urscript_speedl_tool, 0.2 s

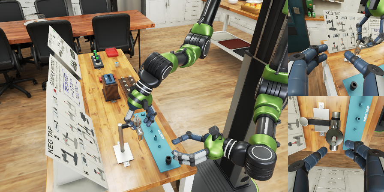R -20 546 595, 0 100 0, 88 0 48, 37, tips 0 -28 145, 12 27 147, -12 27 147. L 100 530 462, -98 18 7, 7 0 100, 36, tips 0 27 145, 12 -26 147, -12 -26 146. Base. Camera 735, -1 57 82, 100 1 0

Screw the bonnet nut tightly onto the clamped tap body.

speedl(in_tool([0.032, 0.034, 0.000, 0.00, 0.00, 0.00]), a=5) # right
rq_move(179) # right
set_thumb([0.000, 0.000, 0.000]) # right
set_index([0.000, 0.000, 0.000]) # right
set_middle([0.000, 0.000, 0.000]) # right
speedl(in_tool([0.000, 0.000, 0.000, 0.00, 0.00, 0.00]), a=5) # left
rq_move(182) # left
set_thumb([0.000, 0.000, 0.000]) # left
set_index([0.000, 0.000, 0.000]) # left
set_middle([0.000, 0.000, 0.000]) # left
set_base([0.000, 0.000, 0.00])
